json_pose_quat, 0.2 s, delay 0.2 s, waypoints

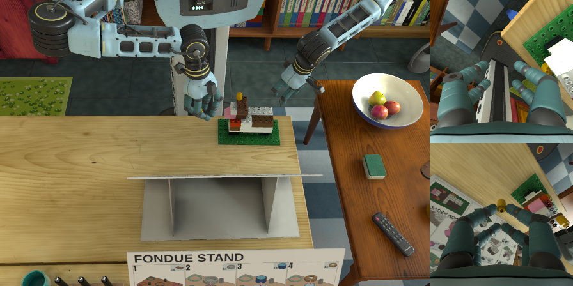R 372 -82 158, 18 10 -98, -53 85 -1, 12, tips 19 -13 131, 19 15 131, -19 8 129, -19 -8 129. L 285 197 81, -18 -11 -98, 53 -85 0, 40, tips 19 28 131, 19 -28 131, -19 -28 131, -19 28 131. Base. Camera 1024 -238 1001, -54 16 -83, 23 97 4
{"right": {"position": [0.372, -0.082, 0.158], "rotation": [0.098, -0.275, 0.956, 0.023], "gripper": 0.012, "thumb": [0.019, -0.013, 0.131], "index": [0.019, 0.015, 0.131], "middle": [-0.019, 0.008, 0.129], "ring": [-0.019, -0.008, 0.129]}, "left": {"position": [0.285, 0.197, 0.081], "rotation": [0.030, 0.956, 0.274, -0.105], "gripper": 0.040, "thumb": [0.019, 0.028, 0.131], "index": [0.019, -0.028, 0.131], "middle": [-0.019, -0.028, 0.131], "ring": [-0.019, 0.028, 0.131]}, "base": [0.000, 0.000, 0.000]}

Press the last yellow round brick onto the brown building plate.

{"right": {"position": [0.384, 0.021, 0.179], "rotation": [0.100, -0.283, 0.953, 0.029], "gripper": 0.000, "thumb": [0.019, -0.010, 0.129], "index": [0.019, 0.008, 0.129], "middle": [-0.019, 0.007, 0.129], "ring": [-0.019, -0.009, 0.128]}, "left": {"rotation": [0.028, 0.956, 0.274, -0.101]}}
